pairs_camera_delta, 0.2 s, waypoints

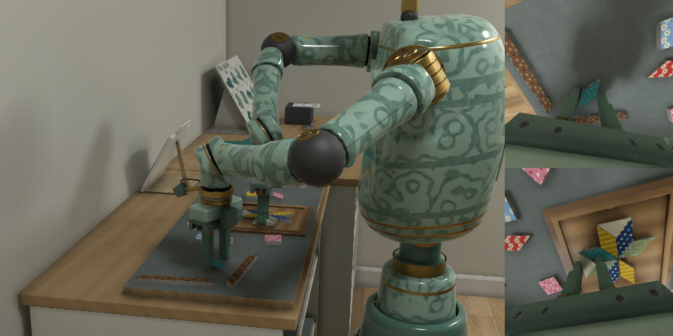R 26 115 1630, -1 96 27, 17 -27 95, 25. L -73 183 1398, -1 96 27, 64 -20 74, 35. Base. Camera 594, 1 -96 -27

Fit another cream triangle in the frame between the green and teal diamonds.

R: position x=+0 y=+0 z=+2 rotation rx=+0.0 ry=+0.6 rz=+0.2 grip=-5 | L: position x=+1 y=+4 z=+0 rotation rx=+0.2 ry=-0.4 rz=-0.5 | base forward=+0 left=+0 turn_left=+0.0
